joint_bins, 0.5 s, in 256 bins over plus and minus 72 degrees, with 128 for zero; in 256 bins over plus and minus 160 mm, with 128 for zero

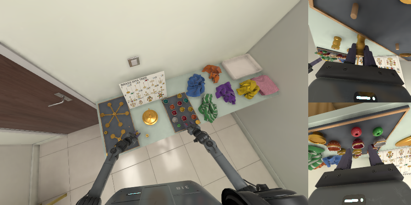R joints -25 27 -10 82 -9 -9 20, 345 -328 83, 65 16 -74, -24 97 0, 49. L joints -18 13 -13 73 -26 -11 -12, 310 137 44, 47 -48 -74, 72 70 0, 24. Torso joints 725. Base. Head -6 69. Camera 216 -6 1032, 36 -4 -93, -10 -99 0

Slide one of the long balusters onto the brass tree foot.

128 128 128 128 128 128 128 134 120 129 132 162 122 105 139 0 128 128 128 128 128 128
